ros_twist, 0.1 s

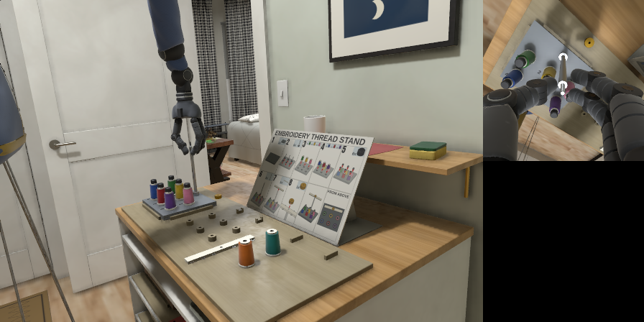R 678 98 215, -1 -1 -100, 69 -73 0, 17, tips 0 -20 176, 15 19 178, -15 18 178. Camera 344 -1099 422, 40 89 -21, 90 -42 -8

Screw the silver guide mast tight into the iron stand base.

twist: {linear: {x: 0.014, y: -0.005, z: -0.001}, angular: {x: 0.03, y: 0.04, z: 1.87}}
gripper: {position: 0.016}
thumb: {thumb_x: 0.000, thumb_y: 0.000, thumb_z: 0.000}
index: {index_x: 0.000, index_y: 0.000, index_z: 0.000}
middle: {middle_x: 0.000, middle_y: 0.000, middle_z: 0.000}
